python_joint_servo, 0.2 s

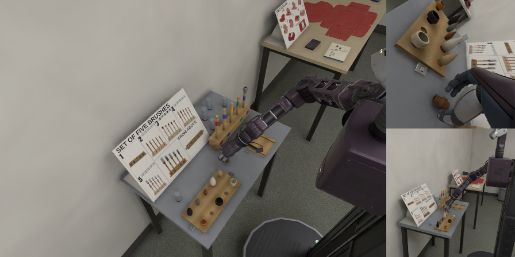R joints 47 42 -93 90 27 -24 13, 463 -104 36, 24 -13 -96, 47 88 0, 32, tips 13 17 104, 20 62 105, 5 62 105, -8 34 56, -18 33 51. Torso joints 775. Base. Camera 182 496 1058, 39 -50 -77, -84 -54 -7
arm.servo_j([0.825, 0.726, -1.630, 1.568, 0.476, -0.427, 0.221])
arm.gripper.move(0.032)
arm.move_thumb(0.013, 0.017, 0.104)
arm.move_index(0.020, 0.062, 0.105)
arm.move_middle(0.005, 0.062, 0.105)
arm.move_ring(-0.008, 0.034, 0.056)
arm.move_little(-0.018, 0.033, 0.051)
torso.move(0.775)
base.move(0.000, 0.000, 0.000)

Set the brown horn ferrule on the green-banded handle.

arm.servo_j([0.873, 0.695, -1.717, 1.481, 0.562, -0.326, 0.145])
arm.gripper.move(0.033)
arm.move_index(0.020, 0.061, 0.105)
arm.move_middle(0.005, 0.061, 0.105)
